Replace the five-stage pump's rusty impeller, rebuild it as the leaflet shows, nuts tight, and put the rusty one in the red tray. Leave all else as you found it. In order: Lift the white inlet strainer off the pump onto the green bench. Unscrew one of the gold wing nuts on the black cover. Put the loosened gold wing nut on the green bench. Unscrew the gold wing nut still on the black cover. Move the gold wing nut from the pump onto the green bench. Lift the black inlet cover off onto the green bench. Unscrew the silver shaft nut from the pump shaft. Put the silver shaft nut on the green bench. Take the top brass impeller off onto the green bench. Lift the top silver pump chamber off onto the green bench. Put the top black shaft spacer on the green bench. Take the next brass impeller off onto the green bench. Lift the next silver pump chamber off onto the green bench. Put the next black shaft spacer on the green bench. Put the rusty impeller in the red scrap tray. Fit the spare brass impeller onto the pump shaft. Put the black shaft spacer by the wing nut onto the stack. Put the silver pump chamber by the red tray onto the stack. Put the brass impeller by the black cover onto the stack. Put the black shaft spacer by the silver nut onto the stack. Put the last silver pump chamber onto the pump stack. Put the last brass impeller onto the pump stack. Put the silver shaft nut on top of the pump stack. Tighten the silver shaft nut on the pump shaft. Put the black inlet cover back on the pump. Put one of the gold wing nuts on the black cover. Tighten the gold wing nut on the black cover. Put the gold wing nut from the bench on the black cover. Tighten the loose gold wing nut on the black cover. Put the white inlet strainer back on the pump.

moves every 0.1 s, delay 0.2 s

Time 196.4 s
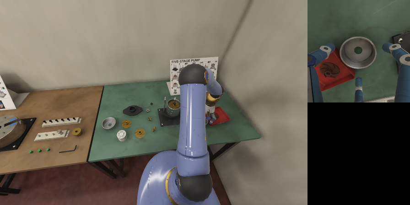C549 R587676365500600500428500570110t500437647i555531647m445532647e534563329 E491549

R500514499e503508505
Re501503501
R500500500
hold
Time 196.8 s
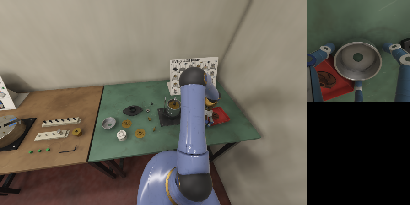C549 R587683365500600500428500570110t500437647i555531647m445532647e535566331 E491549

Rt500505500i498499500m502499500
Rt500511500i493496500m507496500
Rt500513500i490494500m510494500
Ri490494500m510494500
Rt500495500i499500500m501499500
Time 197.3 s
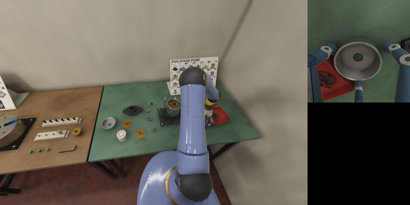C549 R587683365500600500428500570103t500442647i552530647m448530647e535566332 E491549

Rt500501500i492496500m509495500
Rt500509500i484491499m517490499
Rt500515499i479488497m522488497
hold
Ri480490497
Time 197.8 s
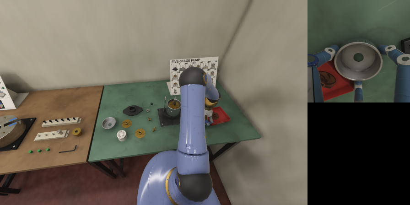C549 R587683365500600500428500570090t500446647i546525647m454526647e535566331 E491549

hold
Rt500512499
hold
R500498500
R500487500
R500473500
R499458500501499500500
R497448501500498501500e489476480
R492443502500497501500e486476478
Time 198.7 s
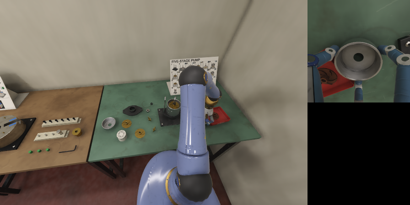C549 R587678365500600500428500570090t500446647i546525647m454526647e534563329 E491549

R488444504500495500500
R484445504500493500500
R482444505499492500500
R481445505499492500500
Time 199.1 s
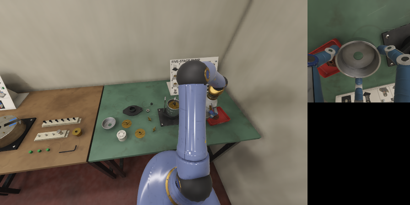C549 R583653366500600501424500566090t500446647i545525647m454527647e528550317 E491549

R478447506500492501500e491485477
R472451507500491501500
R465456509500491500500
R457465511500491500500t500513499i481491497m519487497
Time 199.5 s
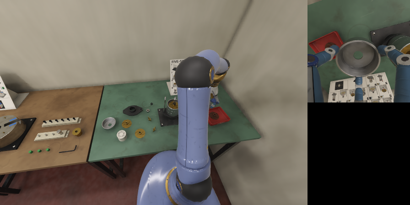C549 R576633367500600501418500558090t500446647i545525647m454527647e525545309 E491549

R451475512500491501500
R447487513499491501500
R445496513499492500500
R450504512500493500500e482504500
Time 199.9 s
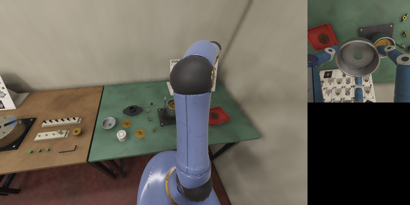C549 R560619371500600501412500547090t500446647i545525647m454526647e521541301 E491549

R458511510500494501500
R473518506500496501500
R487521503
R496514500
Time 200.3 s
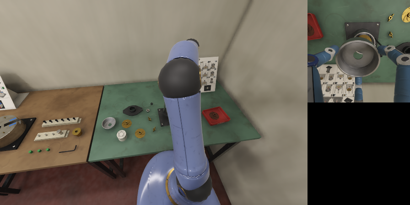C549 R539620376501600500407501537090t500446647i545525647m454526647e514542300 E491549

hold
hold
hold
R500501500
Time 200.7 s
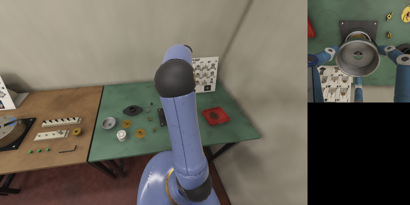C549 R535626377500600500407500536090t500446647i545525647m454526647e513543301 E491549

R499504500
R499511500
R500517500
R500521499
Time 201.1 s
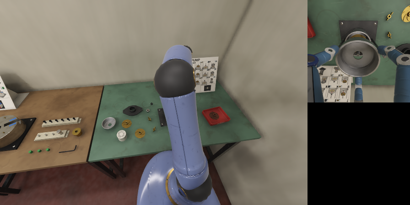C549 R535627377500600500407500536090t500446647i545525647m454526647e513543302 E491549

R500522499
R500519500
R501517500
R500513499e495504505
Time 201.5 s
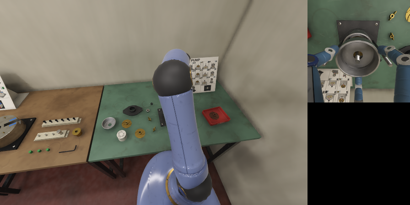C549 R535636377500600500407500536090t500446647i545525647m454526647e512545304 E491549

R500510499
R500508500
R500507500
R500504500
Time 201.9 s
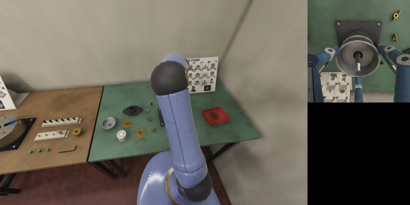C549 R535642377500600500407500536090t500446647i545525647m454526647e510547307 E491549

hold
hold
hold
R500500500t500510500i486493499m515491499
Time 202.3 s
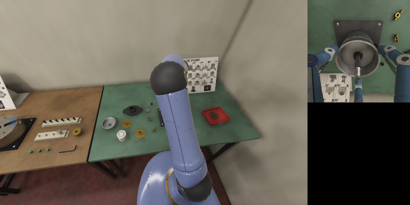C549 R535645377500600500407500536090t500445647i545525647m454526647e510548308 E491549

R500501500t500503500i495498500m505497500
Rt500499500i501500500m499500500
Rt500499500i501501500m499501500
Rt500498500i502501500m499501500
R500498500t500498500i502501500m498501500
R500487500t500495500i506504500m495503500
R500473500t500495500i507504500m495504500
R498461499t500497500i505504500
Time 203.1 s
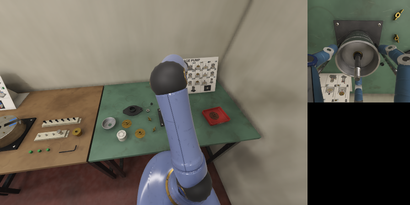C549 R535645377500600500407500536096t500442647i547526647m451527647e510548308 E491549

R495456499
R484463497
R472474495e494494484
R458487492e488496484
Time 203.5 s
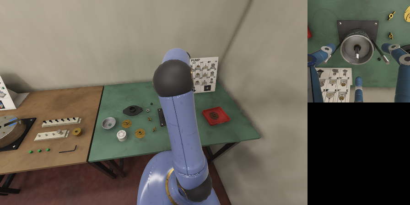C549 R534630377500600500407500536107t500438647i553531647m447531647e512543302 E491549

R450496490e486497485
R447503489e486499486
R447507489e485501489
R448513489e484503492
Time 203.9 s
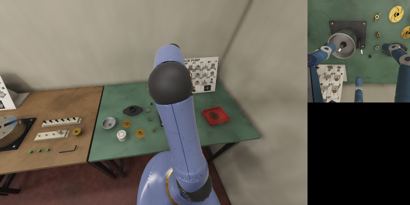C549 R519623374500600500407500536107t500438647i553531647m447531647e508541295 E491549

R450518489e482505495
R453523490e481508497
R454527491e479510499
R456531491e478512501
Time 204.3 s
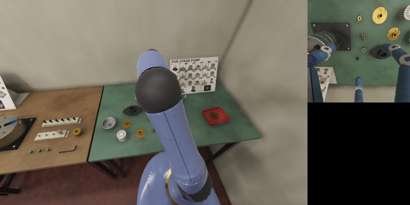C549 R494630369501600500407501536107t500438647i553531647m447531647e499543291 E491549

R458534491e477513502
R460535492e477515502
R460534492e476517502
R460534492
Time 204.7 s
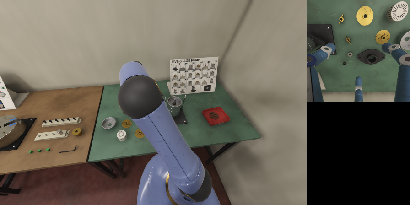C549 R476643365501600500407501536107t500438647i553531647m447531647e489549292 E491549

R460535492
R462537492
R467537493
R478533495
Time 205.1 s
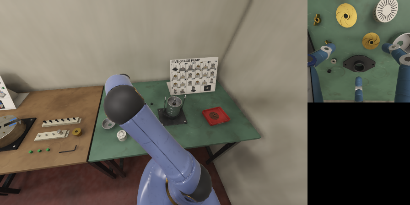C549 R459658362501600500407501536107t500438647i553531647m447531647e479558294 E491549

R488525498
R496514499
hold
hold
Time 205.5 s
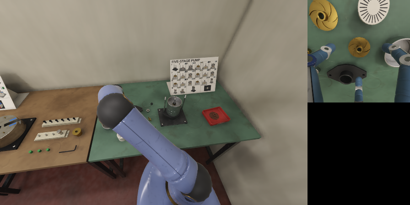C549 R451671360500600500407501536107t500438647i553531647m447531647e474565296 E491549

R501499501
R501500501t500504500i498499500m502499500
R501504500t500510500i494496500m507496500
R500507500t500513500i490494500m510494500e496505499
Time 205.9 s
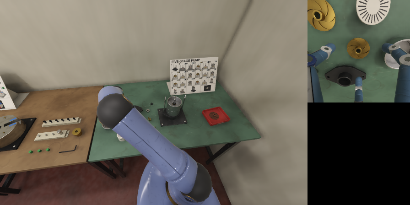C549 R451671360500600500407500536107t500438647i553531647m447531647e474564296 E491549

R500509501t500509500i490494500m510494500
R500509501t500505500i490494500m510494499
R500509500t500503500i490494495m510494495
R500509500t500504500i490494491m510494491
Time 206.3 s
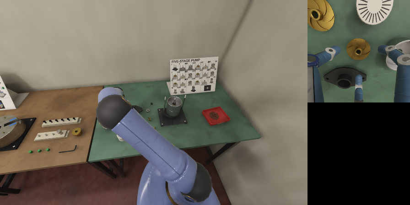C549 R451674361500600500407500536083t500451647i544525647m457525647e473566296 E491549

R500510500t500508495i490494487m511494487
R500510500t500511491i490494490m510494490
R500509500t500512488i490495495m510495495
R500509500t500512490i496498498m503498498
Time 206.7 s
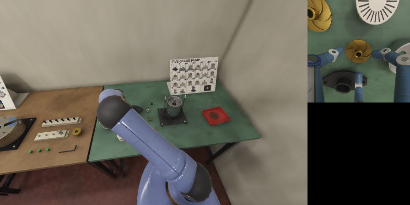C549 R451678361500600500407500536057t500458644i530517636m471517636e472568298 E491549

R500509500t500509494i496498499m504498499
R500509500t500506498m502499500
R501509500t500504499
R501510500t500501500i490494495m509495495
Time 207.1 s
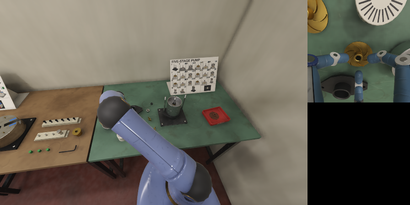C549 R450682361500600500407500536039t500471633i524514633m477513632e472570299 E491549

R500510500t500502500i499499500m501500500
R500509500
R500506500t500501500
Rm498501501
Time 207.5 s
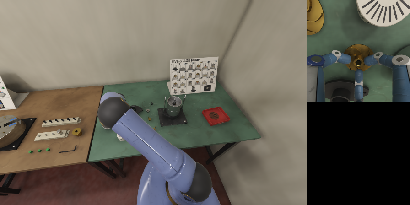C549 R451686361500600500407500536028t500474632i517510630m483510630e471572300 E491549

Ri501501501
Rm498500501
R500501500t500503501i499500501m501499501
Rt500508501i494497501m506496501
Rt500512501i490495501m510494501
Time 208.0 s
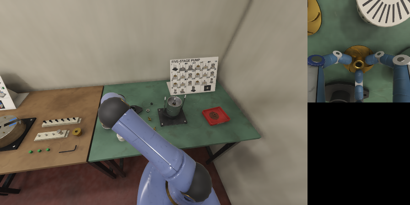C549 R451687361500600500407500536031t500476632i520511632m480512632e471573301 E491549

Rt500510500i490495500m510494500
Rt500502496i494497495m505497495
Rt500508491i487492487m512493487
Rt500513488i482488481m517490482
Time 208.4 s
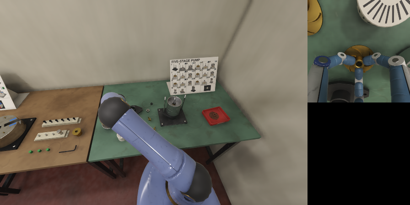C549 R450687361500600500407500536017t500483634i515509634m486508634e471573301 E491549

Rt500513491i483490485m516491486
hold
R500493500i484489486
R500482500
R501467500e505483488
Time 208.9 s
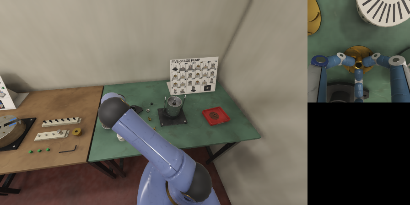C549 R451687361500600500407500536017t500483631i514509631m486508631e471573301 E491549

R504455501
R511450502
R522451505
R532455507
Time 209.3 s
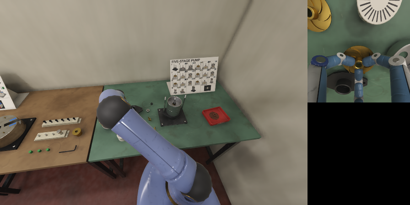C549 R451675361500600500407500536016t500483631i514508631m487508631e473567297 E491549

R538458508
R540460508e523478494
R541461508
R540461508
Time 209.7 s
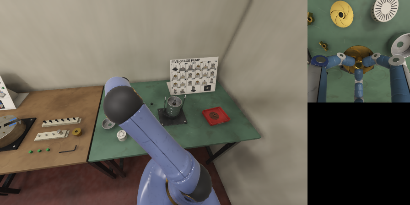C549 R463656363499600500407499536016t500483631i514508631m487508631e483555294 E491549

R541461508
R542462508
R543464509
R545468509e520490499
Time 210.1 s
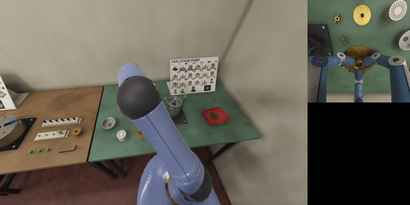C549 R479640366499600500407499536016t500483631i514508631m487508631e493547292 E491549

R548472510e518492501
R550477511e518494504
R552484511e517497508
R555490511e515499510
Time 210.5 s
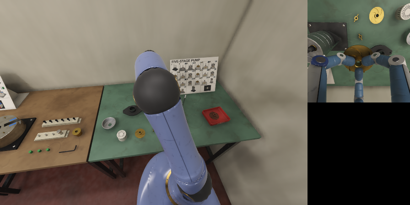C549 R498627370500600500407500536016t500483631i515507631m487508631e503542291 E491549

R555495511e513501513
R551502510e511503515
R545509509m515489487e509505516
R534516507e506506515
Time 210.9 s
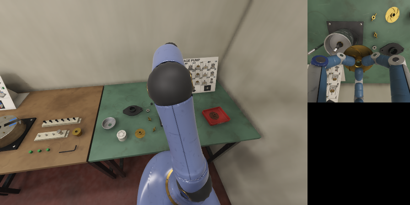C549 R521622374499600500407500536016t500483631i515507631m487508631e510541296 E491549

R519521504e501506512
R508518501
R502509500
hold
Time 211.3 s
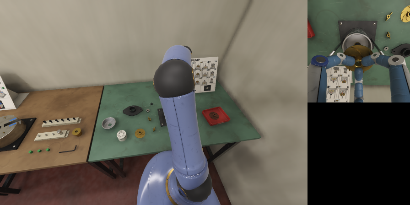C549 R535628377499600500407500536016t500483631i514507631m486508631e512544302 E491549

hold
hold
R500504499
R499509499
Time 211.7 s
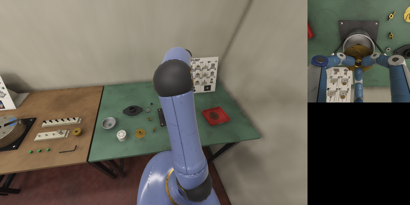C549 R536631377500600500407500536016t500483631i514507631m486508631e512544303 E491549

R499510500
R500509500t500513490i484491487m515489486
R501509500
R500510500
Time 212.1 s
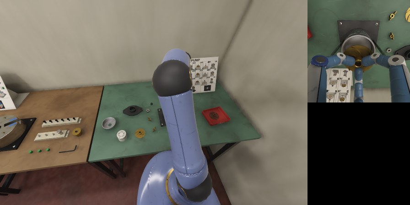C549 R536634377500600500407500536016t500483631i514507631m486507631e512545304 E491549

R500513500
R500516499
R500518500
R500519500
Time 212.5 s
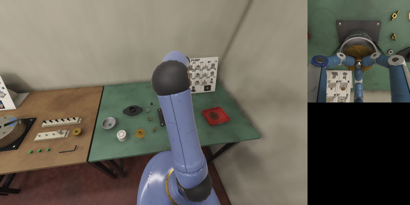C549 R536639377500600500407500536016t500483631i514507631m486507631e511546306 E491549

R500515500
R501510500
R501505500501500500500
hold
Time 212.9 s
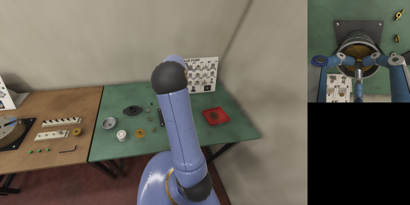C549 R535646377500600500407500536016t500483631i514507631m486507631e510548308 E491549

R500501500
hold
Rt500510493i488493491m512491490
Rt500504498i496497498m505497497
R500500500t500499500i501500500m500500501
Rt500498500i501501500m499501500
Rt500498500i502501500m498501500
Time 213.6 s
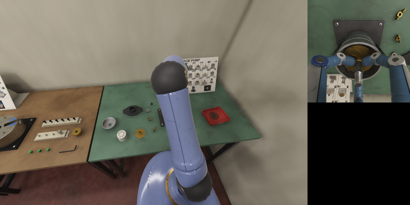C549 R536647377500600501407500536016t500483631i514507631m486507631e511548308 E491549

Rt500497500i502502500m497501500
R500498500t500496500i504502500m496502500
R500486500t500495500e498498495
R500472500
